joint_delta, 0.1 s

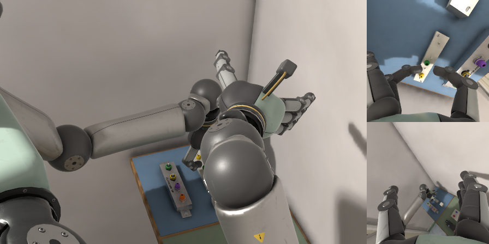R joints 57 46 -9 144 -84 -18 -123, 504 -108 1345, 73 62 -29, 50 -77 -40, 126, tips 0 -75 145, 23 74 147, 0 74 147, -23 74 147. L joints 31 -3 -8 63 34 -94 -19, 633 205 814, 1 0 -100, -99 -10 -1, 19, tips 0 19 129, 23 -102 130, 0 -18 130, -23 -100 132. Torso joints 817. Base. Camera 16 -624 1902, 41 62 -67, 84 -55 1

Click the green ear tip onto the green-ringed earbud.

R500500500500500500500500 L507497508480494513501501t500500500i500500500m500500500r500497497 B500500500
